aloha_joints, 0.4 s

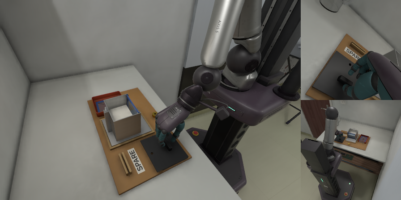R joints 20 22 36 135 -117 23 125, 434 72 802, 0 0 -100, 100 -4 0, 13, tips 15 27 125, 15 67 126, 6 44 74, -10 40 66, -21 39 59. Torso joints 574. Camera 658 313 1240, -40 -66 -63, -87 50 3
[0.350, 0.382, 0.635, 2.358, -2.043, 0.397, 2.175, 0.14, 0.015, 0.027, 0.125, 0.015, 0.067, 0.126, 0.006, 0.044, 0.074, -0.010, 0.040, 0.066, -0.021, 0.039, 0.059, 0.574]

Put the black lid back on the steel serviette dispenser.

[0.361, 0.457, 0.655, 2.365, -2.147, 0.476, 2.263, 0.00, 0.015, 0.037, 0.125, 0.016, 0.056, 0.126, 0.006, 0.044, 0.074, -0.010, 0.040, 0.066, -0.022, 0.039, 0.060, 0.574]
